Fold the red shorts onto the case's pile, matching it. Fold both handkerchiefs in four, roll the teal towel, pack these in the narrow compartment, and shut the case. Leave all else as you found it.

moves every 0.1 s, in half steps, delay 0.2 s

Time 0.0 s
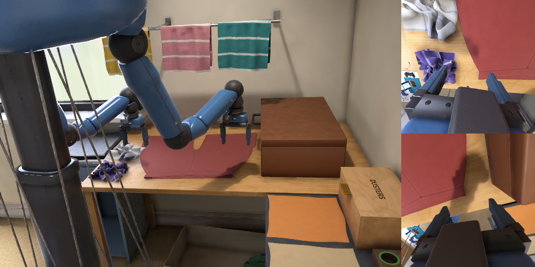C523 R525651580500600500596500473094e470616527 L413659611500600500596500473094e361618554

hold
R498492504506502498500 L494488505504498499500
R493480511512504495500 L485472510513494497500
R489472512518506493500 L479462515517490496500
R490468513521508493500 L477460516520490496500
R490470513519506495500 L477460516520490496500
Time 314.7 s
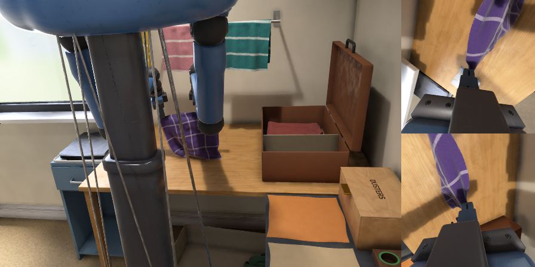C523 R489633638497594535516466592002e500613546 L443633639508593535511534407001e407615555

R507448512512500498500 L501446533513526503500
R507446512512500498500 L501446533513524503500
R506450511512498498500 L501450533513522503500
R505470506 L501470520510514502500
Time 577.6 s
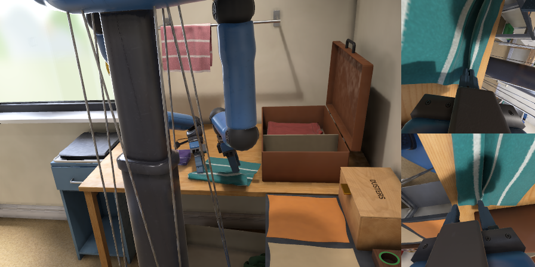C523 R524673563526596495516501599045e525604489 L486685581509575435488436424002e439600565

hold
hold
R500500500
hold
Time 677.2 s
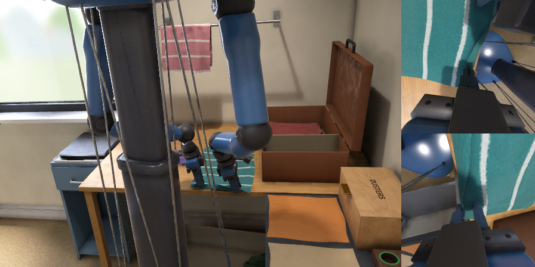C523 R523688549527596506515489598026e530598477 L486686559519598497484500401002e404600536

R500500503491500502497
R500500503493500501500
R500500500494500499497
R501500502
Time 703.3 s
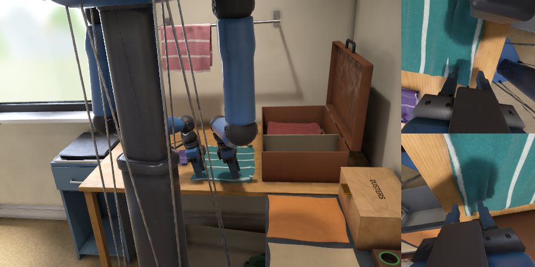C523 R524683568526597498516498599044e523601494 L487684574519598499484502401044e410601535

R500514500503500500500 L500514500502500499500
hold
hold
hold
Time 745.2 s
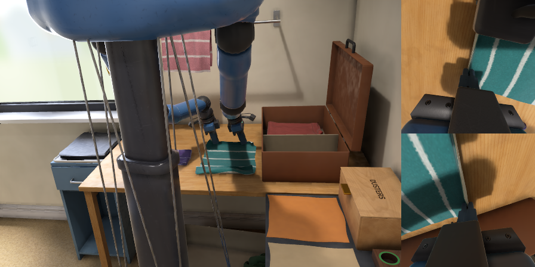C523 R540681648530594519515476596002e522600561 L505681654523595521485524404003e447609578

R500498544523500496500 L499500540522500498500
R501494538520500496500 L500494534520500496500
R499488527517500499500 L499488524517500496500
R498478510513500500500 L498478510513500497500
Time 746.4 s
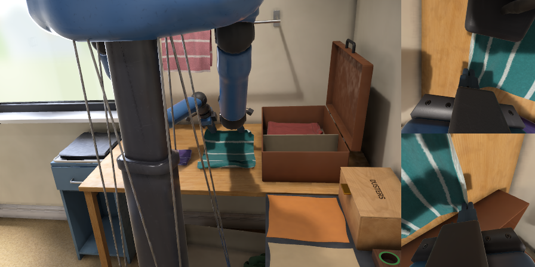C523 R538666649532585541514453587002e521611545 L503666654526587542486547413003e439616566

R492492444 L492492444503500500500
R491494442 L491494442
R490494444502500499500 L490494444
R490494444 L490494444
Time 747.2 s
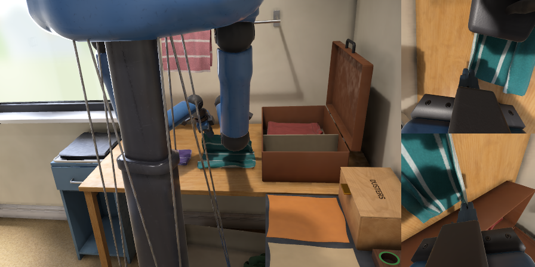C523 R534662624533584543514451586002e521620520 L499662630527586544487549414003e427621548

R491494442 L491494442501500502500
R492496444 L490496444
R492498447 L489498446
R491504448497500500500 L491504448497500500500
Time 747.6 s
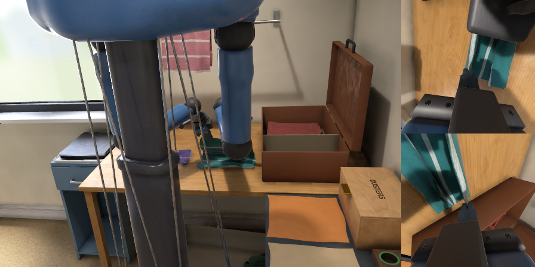C523 R532661610533584544514450586002e521621507 L497661615526585545487549414003e420621541

R492508450494500499500 L492508450494500499500
R492512452493500501500 L492512452493500501500
R492514452491500502500 L493514454493500501500
R493514454491500502500 L493514454493500501500
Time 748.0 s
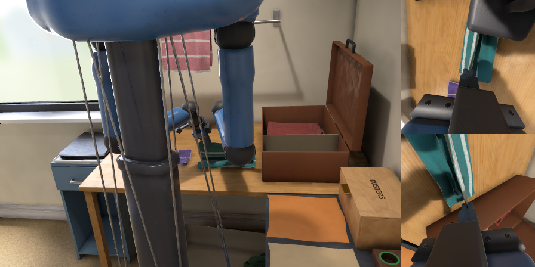C523 R531662600533585541514453587002e522621497 L495663606526587542487547413003e414621537

R493514454493500501500 L492514452491500502500
R492514452493500501500 L492514452491500502500
R492514452493500501500 L493514451493500501500
R492514452491500502500 L492514452493500501500
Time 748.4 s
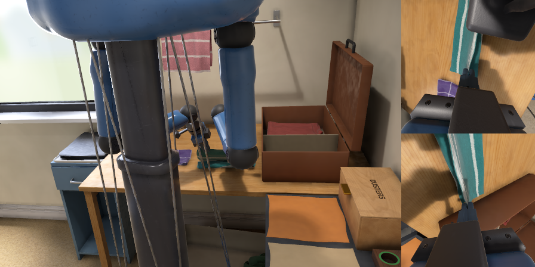C523 R529666590532588536514458590002e524620490 L494666595525589537486541410003e409620535

R493516451491500502500 L492514452491500502500
R492516452493500501500 L492516452491500502500
R492514452493500501500 L492514452491500502500
R493514454491500502500 L493514454493500501500
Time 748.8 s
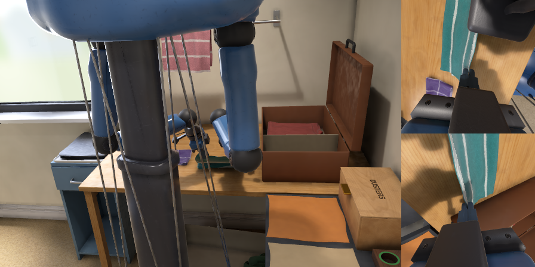C523 R527669578531590530514464592002e526619483 L492670583524592531486535407003e404619535

R494514458491500502500 L494514458493500501500
R493514464491500502500 L493514464490502500500
R494514468491500502500 L494514468490502500500
R495514473491500502500 L495514473491500502500
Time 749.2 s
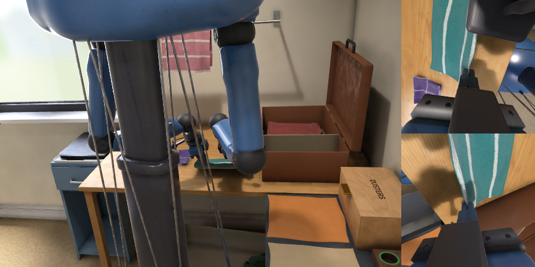C523 R526672570530592525515470594002e528617478 L491672575524594526486530406003e401619535

R495514475490500500500 L495514475491500502500
R495514475490500500500 L495514475488500502500
R497516474490500503500 L495514475488500502500
R497514474490500503500 L497514474491500502500
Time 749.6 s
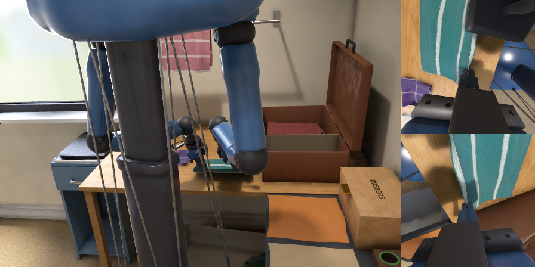C523 R525675564529594519515476596002e529617476 L490676569523595519485523404003e400618535

R495514475490500500500 L497514474491500502500
R495514475490500500500 L495514475490500500500
R498512478491500502500 L495514478490500500500
R497508487 L497508487
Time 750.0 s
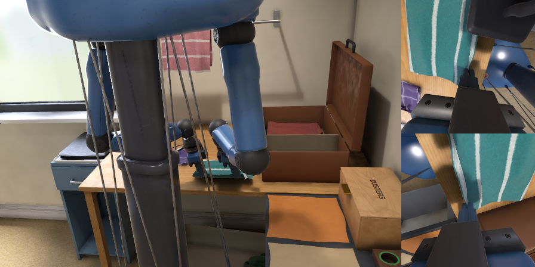C523 R524679558528595511515484598002e530616475 L489679564522597513485516402003e399618536

R499502496
hold
hold
hold
hold
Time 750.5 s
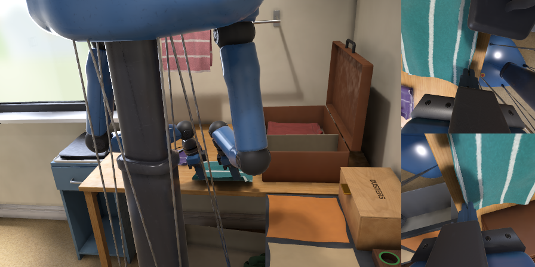C523 R524680557527596510515486598002e530616474 L489680562522597511485514402003e399618536

R499504498 L500502490496500501500
R500508497 L497504481493500504500
R499510496 L498506478491500502500
R500510497 L497506481491502502500
R501510502503502497500 L499508493
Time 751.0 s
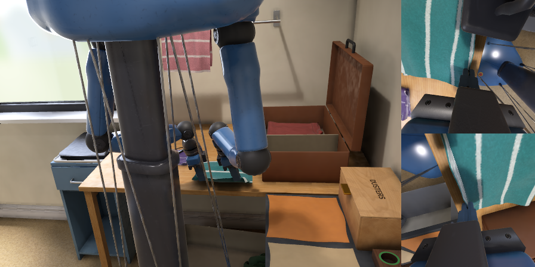C523 R524681556527596510515486598002e530616474 L488681558520598505485509402003e399618536

R501510507506502498500 L502512506500500500500
R500512510509500498500 L502514512504500499500
R502512509510500500500 L500512513504500499500
R501510507510498500500 L500512513504500499500
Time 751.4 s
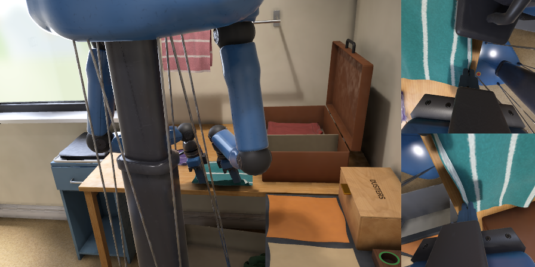C523 R524684558529595514516481597002e531616474 L489683560520598506484509402003e400618536

R501510507509500498513 L502512512504500499512
R500506503 L501508504
R500500497503500500520 L500502497503500500520
R499496493 L498498494500500500500
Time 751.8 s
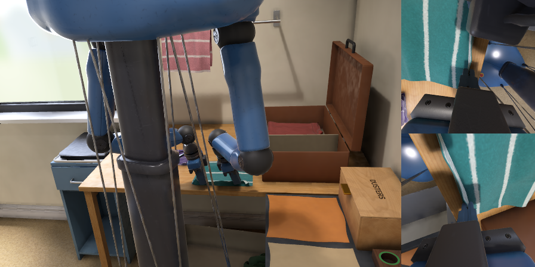C523 R524686559530594519516476596002e532616473 L489686561521597508484512402003e400618536

R498494494500500500521 L498496494497500500527
R498494494 L499496496
R499494496498500501505 L499492496498500501505
R500484497497500500500 L500482500
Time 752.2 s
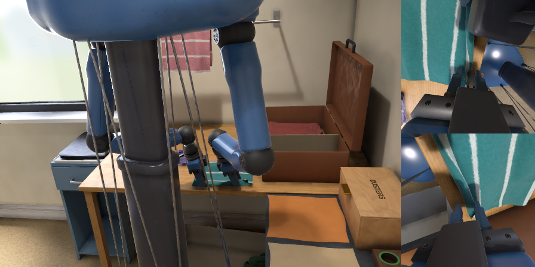C523 R524685557529594519516475596030e533615472 L488685560521598508484511402030e399618536

R501470502494500499505 L501470504497500500505
R500464503493500501500 L502464506
R501466504494500502505 L502464509498500501505
R502468509496500501500 L502468512
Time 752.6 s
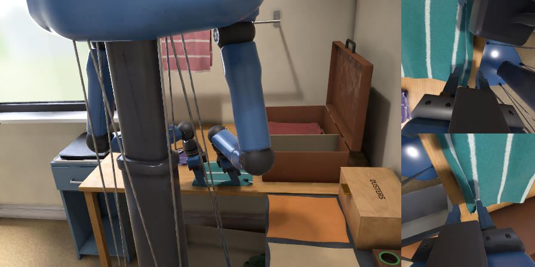C523 R524679557529594516516479597040e532615472 L489679561520598506484510402040e400618536

R503472513494500499506 L503472516498500501506
R504478523493500501500 L505478525497500500500
R504484533493500501505 L507482536497500500506
R508488540493500501500 L507488543497500500500
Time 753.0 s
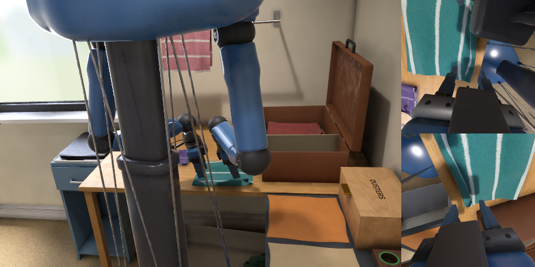C523 R524673560528595512516483597051e529617476 L489673564520598505484508402051e402619535

R509490545493500501506 L509492545497500500506
R507492546494500502500 L508492548498500501500
R507492546496500501506 L508492548497500503506
R509492545494500499500 L510490546
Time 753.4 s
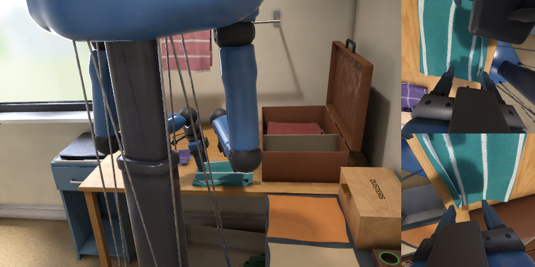C523 R526671570527596507516489598062e525620487 L491671574520598503484506401063e409620535

R507490546493500501506 L508490548497500500505
R507490546493500501500 L508492548
R507492546493500501506 L508492548498500501506
R507492546494500502500 L508492548497500503500
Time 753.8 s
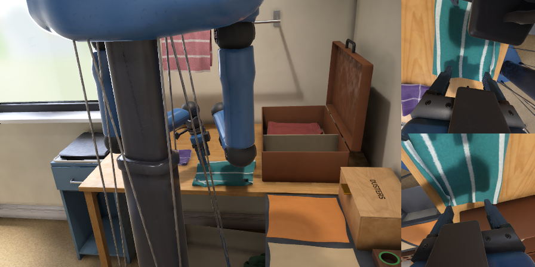C523 R528669581527596501516494599080e522621500 L493669586520598500484503401080e417621538

R509490545496500501506 L510492546496498501506
R509490545494500499500 L510492546
R506492542494500499500 L507492543498500501500
R503494526 L505494527
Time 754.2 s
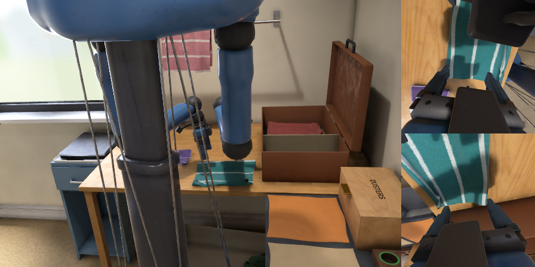C523 R529667590526597497516498599086e521621513 L495667596519598498484500401086e424621544

R502498509498500501500
hold
hold
hold
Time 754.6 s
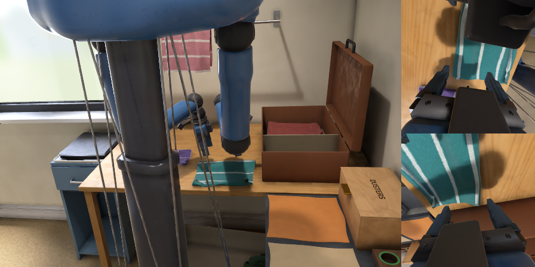C523 R530667594525597496516500599086e521620517 L495667599518598497484500401086e427621547

hold
R500516503 L500516503
R499532506 L499532506499500498503
R499538506 L499538506
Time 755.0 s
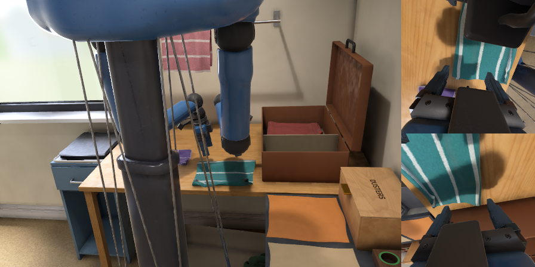C523 R530668594526597496516500599086e521620517 L495668599518598497484500401086e427621547

R499538506502500499503 L501538507
R501538504 L501536507
R501536504 L499536506
R501530504 L500532503
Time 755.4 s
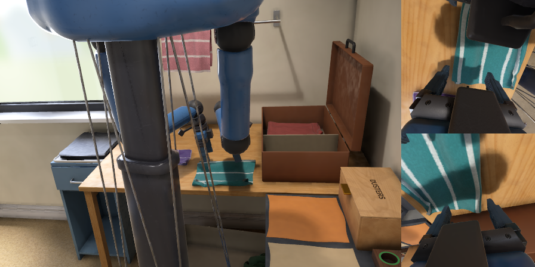C523 R530677595526596496516500599086e521620518 L495677601519598496484499401089e427621547

R501526502 L501526502
R500524500 L500524500
R499524498 L500526500
R498524501 L500526500
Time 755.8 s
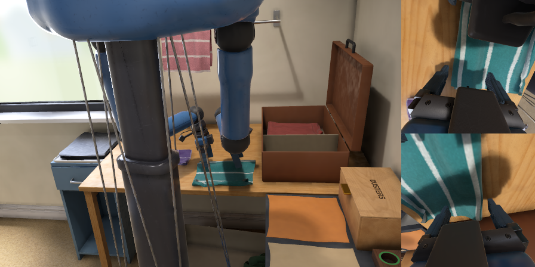C523 R530684596526596496516500599089e521620518 L495684601519598496484499401089e427621547

R500522503 L500522500
R500514500 L500514500
hold
hold
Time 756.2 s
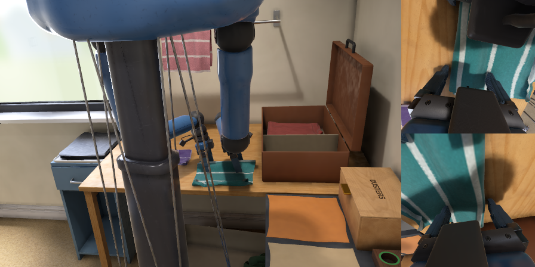C523 R530688596526596496516500599089e520620519 L495688601519598497484500401089e427621548

R500498500501500502497 L500498500500500500497
hold
R500500500500500500500
L500500500500500500497
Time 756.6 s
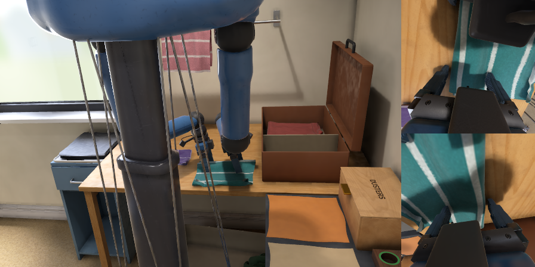C523 R530688596526597497516499599089e521620519 L495688601519598497484500401086e428621548

R498500501500500500497
L500500500500500500497
R500498500500500500497
L500500500500500500497
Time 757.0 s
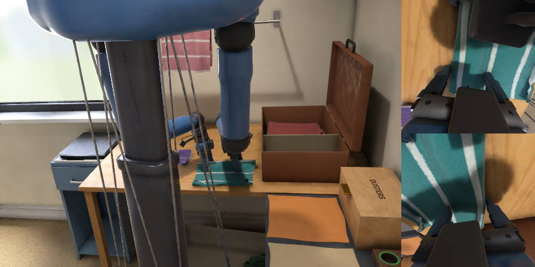C523 R530688596526597496516499599083e521620519 L495688601519598496484500401080e428621548

R501500502500500500497
L500500500500500500497
R500500500
R499500498500500500497 L500498500500500500497
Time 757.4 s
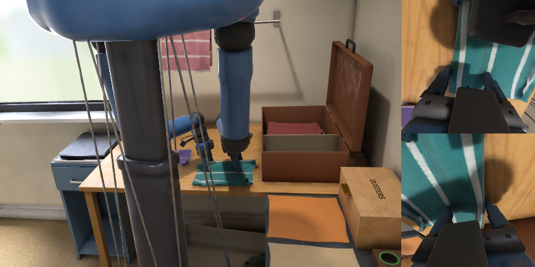C523 R530688596526597496516499599077e521620519 L495688602519598496484500401074e428621548

hold
R500498500500500500497 L500500500500500500497
hold
R501500502500500500497
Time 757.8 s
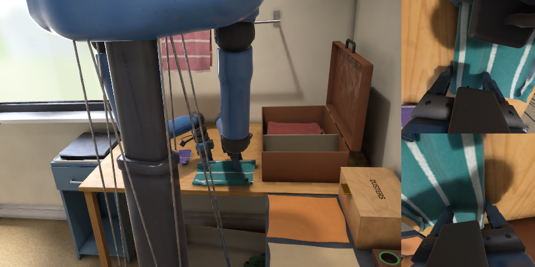C523 R530688596526597496516500599071e521620519 L495688602519598496484500401068e428621548

hold
hold
R499498498500500500497 L500498500502500499497
L500498500502500499509
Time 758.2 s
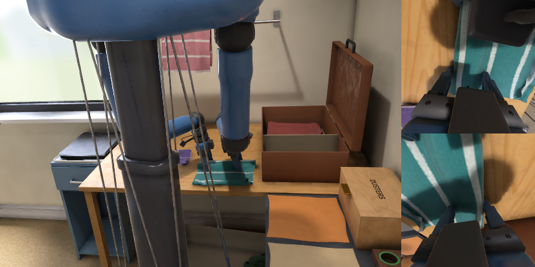C523 R530688596526597496516500599068e521620519 L495688602519598496484499401068e428621548

R500500500500500500497 L500500500500500500497
L500500500
R500500500
hold
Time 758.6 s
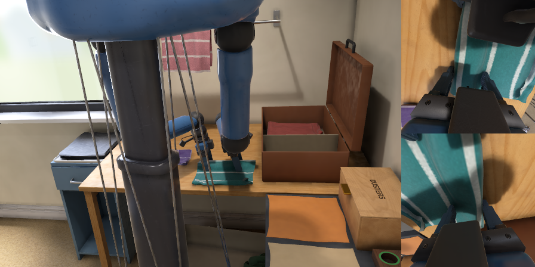C523 R530688596526597496516500599062e521620519 L495688602519598497484500401067e428621548

hold
hold
R500500500500500500497 L500500500500500500497
R500500500500500500509 L500500500500500500496
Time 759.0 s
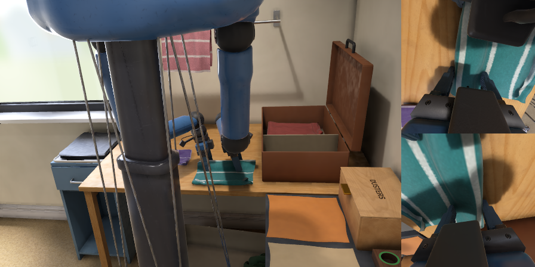C523 R530688596526597496516500599062e521620519 L495688602519598497484500401062e428621548

hold
L500500500500500500497
R500498500500500500497
hold
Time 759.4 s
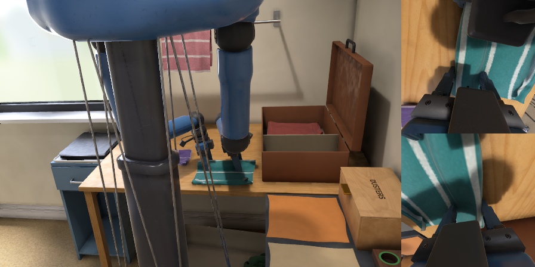C523 R530688596526597496516500599061e521620519 L495688602519598497484500401056e428621548

hold
hold
hold
hold
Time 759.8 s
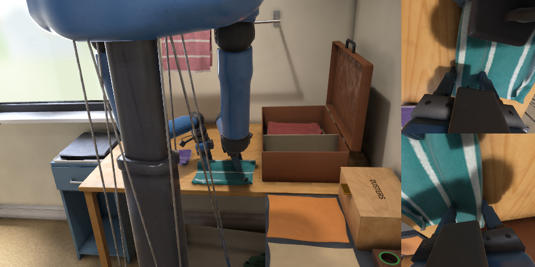C523 R530688596526597496516500599056e521620519 L495688602519598497484500401056e428621548

R500500500500500500497 L500498500500500500497
L500498500500500500509
R500500500500500500497 L500500500
hold
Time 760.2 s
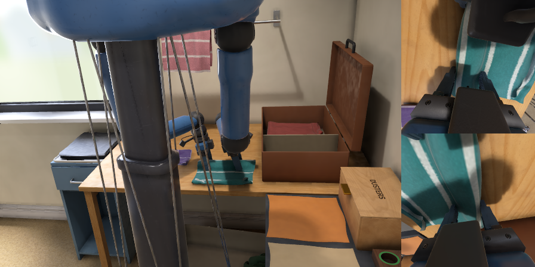C523 R530688596526597496516500599053e521620519 L495688602519598497484500401056e428621548

L500500500500500500497
hold
hold
hold
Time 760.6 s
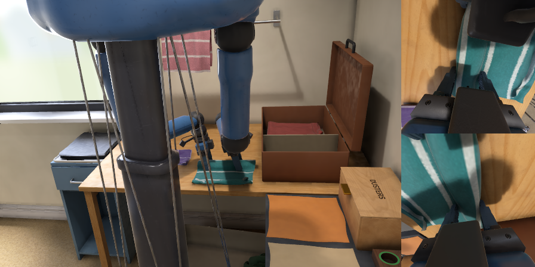C523 R530688596526597496516500599050e521620519 L495688602519598497484500401055e428621548

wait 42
R500500500500500500497 L500500500500500500497
R500500500500500500509 L500498500500500500509
R500498500
hold
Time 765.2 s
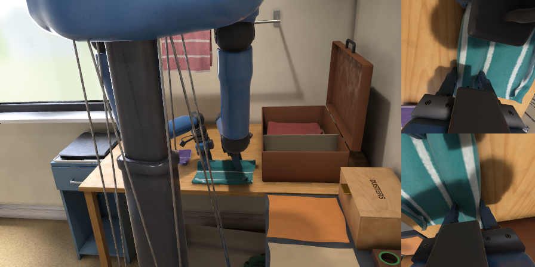C523 R530688596526597496516500599050e521620519 L495688602519598497484500401050e428621548

R499500498500500500497 L500500500500500500497
hold
R500500500
L499500498500500500509
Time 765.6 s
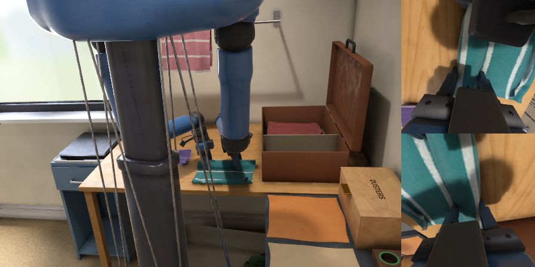C523 R530688596526597496516500599045e521620519 L495688602519598497484500401049e428621548

L499500498500500500497
hold
hold
hold
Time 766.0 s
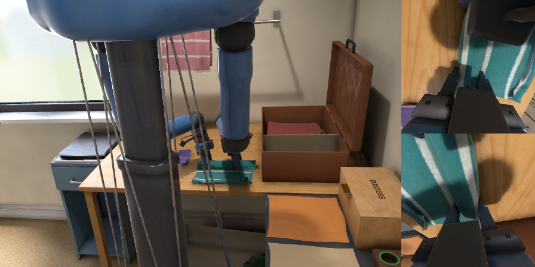C523 R530688596526597496516500599045e521620519 L495688602519598497484500401044e427621548

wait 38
R500498500500500500497 L500498500500500500497
R500498500500500500496 L500498500500500500509
R500500500500500500509
R500500500500500500497
L500500500500500500497
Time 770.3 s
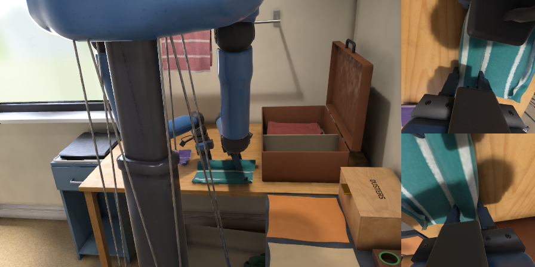C523 R530688596526597496516500599041e521620519 L495688602519598497484500401043e427621548

hold
R500498500500500500497
hold
hold
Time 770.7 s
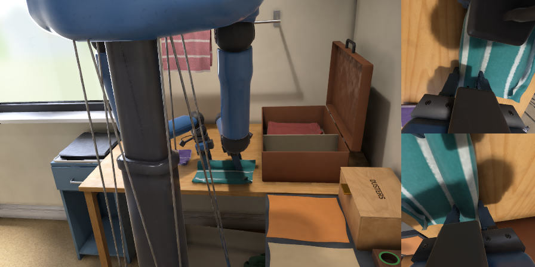C523 R530688596526597496516500599038e521620519 L495688602519598497484500401042e428621548

hold
R500500500500500500497 L500498500500500500497
R500500500500500500497
hold
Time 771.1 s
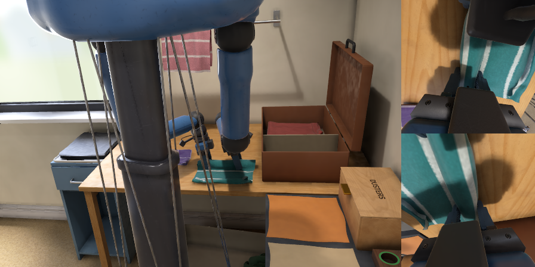C523 R530687596526597496516500599041e521620519 L495688602519598497484500401034e428621548

R499500498500500500497
hold
R502498499500500500497
hold
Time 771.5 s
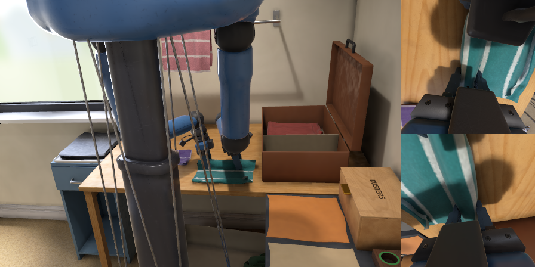C523 R530688596526597496516500599038e521620519 L495688602519598497484500401034e428621548

R500500500
R500500500500500500497
hold
hold
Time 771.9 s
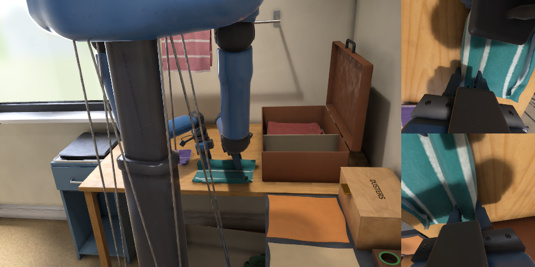C523 R530687596526597496516500599035e521620519 L495688602519598497484500401034e428621548

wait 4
R500500500500500500503
hold
hold
hold
R500500500500500500497
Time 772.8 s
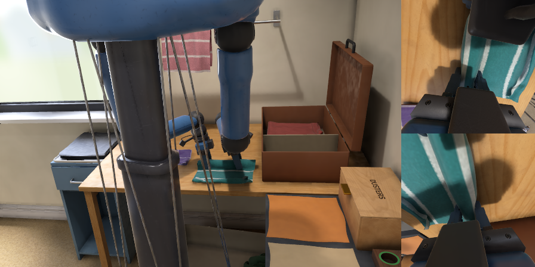C523 R530687596526597496516500599035e521620519 L495688602519598497484500401034e428621548

hold
hold
R499500498500500500509
hold
hold
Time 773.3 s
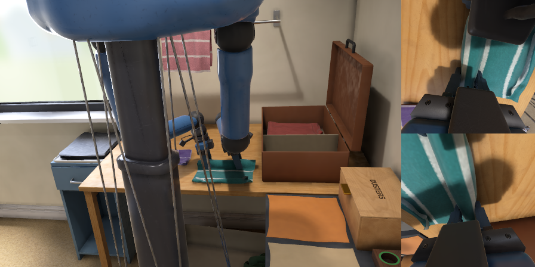C523 R530687596526597496516500599032e521620519 L495688602519598497484500401034e428621548

hold
hold
hold
R500498500
hold
hold
hold
hold
hold
hold
hold
R500500500
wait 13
R500500500500500500497 L500500500500500500497
R500500500500500500496 L500500500500500500496
R500498500500500500509 L500498500500500500509
hold
